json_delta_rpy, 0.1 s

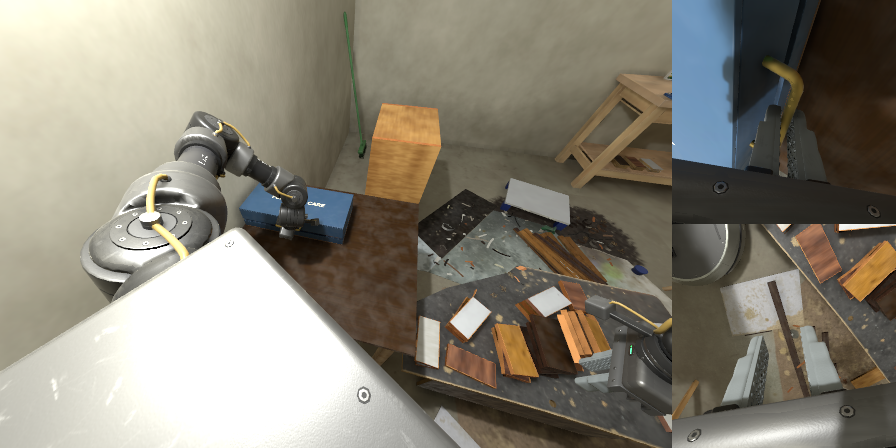R 452 -231 293, 0 -1 -100, 100 0 0, 29. L 376 571 81, 15 49 -86, -79 -46 -40, 8. Head 44 50. Camera 106 53 765, 46 45 -77, 69 -72 0

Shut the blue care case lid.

{"left": {"position": {"x": -0.9, "y": -0.4, "z": -3.7}, "grip": 0.05}}
